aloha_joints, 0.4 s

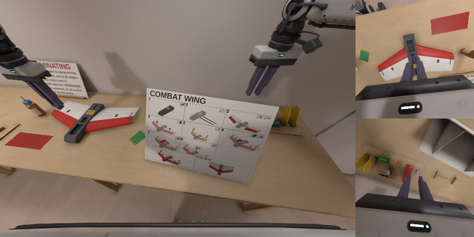R joints 121 38 -124 70 -63 86 21, 555 -312 211, 0 0 -100, -5 100 0, 26. L joints 106 58 -104 60 -82 94 -8, 525 510 173, 0 0 -100, 16 99 0, 11. Torso joints 389. Base. Head 0 49. Camera 148 0 505, 66 0 -75, 0 -100 0
[1.855, 1.013, -1.822, 1.042, -1.438, 1.636, -0.147, 0.08, 2.104, 0.663, -2.165, 1.230, -1.099, 1.496, 0.368, 0.20, 0.389, 0.000, 0.000, 0.000, 0.001, 0.849]

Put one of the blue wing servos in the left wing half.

[1.810, 0.986, -1.806, 1.081, -1.414, 1.584, -0.069, 0.00, 2.039, 0.652, -2.168, 1.234, -1.121, 1.430, 0.379, 0.20, 0.389, 0.000, 0.000, 0.000, -0.001, 0.848]
